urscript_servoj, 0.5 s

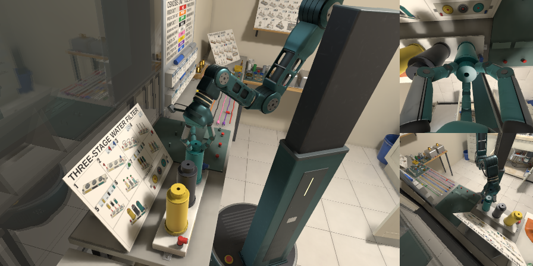R joints -101 19 106 11 -86 167, -22 434 202, 0 -1 -100, 45 -89 1, 38, tips 0 -28 152, 23 13 152, -23 13 152. Torso joints 839. Base. Camera -634 664 697, 77 -30 -56, -31 -95 9
servoj([-1.7543, 0.3260, 1.8448, 0.1869, -1.5005, 2.9103])
rq_move(190)
set_thumb([0.000, -0.028, 0.152])
set_index([0.023, 0.013, 0.152])
set_middle([-0.023, 0.013, 0.152])
set_torso([0.839])
set_base([0.000, 0.000, 0.0000])

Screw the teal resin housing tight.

servoj([-1.6650, 0.4017, 1.7188, 0.5990, -1.7044, 2.2934])
rq_move(177)
set_thumb([0.000, -0.030, 0.152])
set_index([0.025, 0.015, 0.152])
set_middle([-0.025, 0.015, 0.152])
set_base([0.000, 0.000, -0.0003])
